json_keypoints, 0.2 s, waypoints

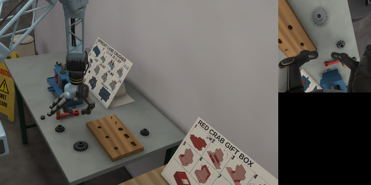R 540 220 116, 1 0 -100, -88 48 0, 37, tips 0 -31 158, 30 124 157, 0 29 160, -30 125 157. Base. Camera 86 -879 973, 51 69 -52, 83 -54 10
{"arm": {"points": [539.6, 220.1, 235.7, 565.3, 206.7, 115.8, 515.2, 234.2, 115.6], "thumb": [0.0, -31.3, 158.3], "index": [30.3, 124.4, 157.3], "middle": [0.0, 29.2, 159.8], "ring": [-30.3, 124.8, 156.7]}, "base": [0.0, 0.0, 0.000]}

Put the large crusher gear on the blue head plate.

{"arm": {"points": [526.4, 174.0, 209.1, 551.2, 158.0, 89.3, 502.6, 188.6, 88.9], "thumb": [0.0, -31.1, 158.3], "index": [30.3, 123.6, 157.5], "middle": [0.0, 29.3, 159.7], "ring": [-30.3, 124.4, 156.8]}, "base": [0.1, 0.0, 0.000]}
